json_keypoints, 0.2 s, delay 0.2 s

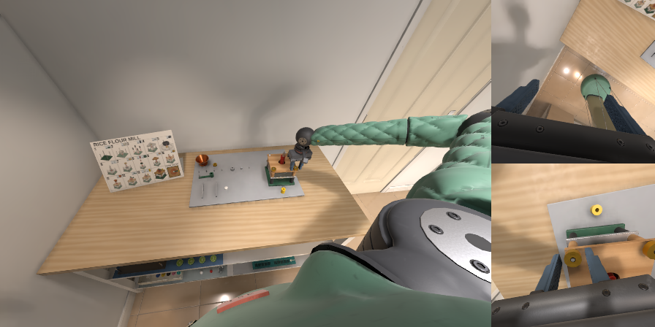R 574 -566 153, 0 0 -100, 27 96 0, 40. L 589 555 633, 0 0 -100, 0 -100 0, 110. Base. Head -26 45. Camera 132 -36 812, 63 -31 -71, -44 -90 0
{"right": {"points": [574.4, -565.9, 272.8, 565.6, -594.7, 152.9, 582.0, -537.0, 152.8]}, "left": {"points": [588.7, 555.0, 753.3, 588.5, 490.1, 633.3, 588.5, 620.1, 633.3]}, "base": [0.0, 0.0, 0.000], "head": [-0.457, 0.779]}

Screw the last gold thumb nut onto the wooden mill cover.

{"right": {"points": [574.8, -565.8, 293.1, 566.0, -594.6, 173.1, 582.6, -536.9, 173.1]}, "left": {"points": [588.7, 555.3, 753.3, 588.5, 490.2, 633.4, 588.5, 620.2, 633.2]}}
